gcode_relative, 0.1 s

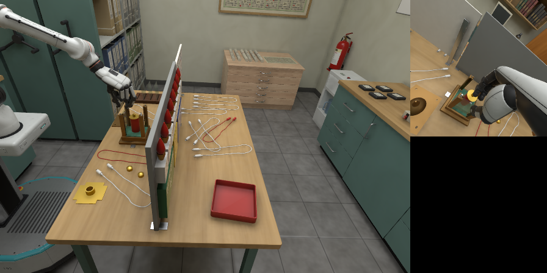R 645 63 196, 0 -1 -100, 100 -1 0, 24, tips 21 44 177, 33 89 178, 9 89 178, -14 57 94, -30 55 85. Base. Camera 994 -990 753, 5 82 -57, 100 -2 6

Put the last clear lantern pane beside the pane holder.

G91 G1 X-0.3 Y0.1 Z-2.9
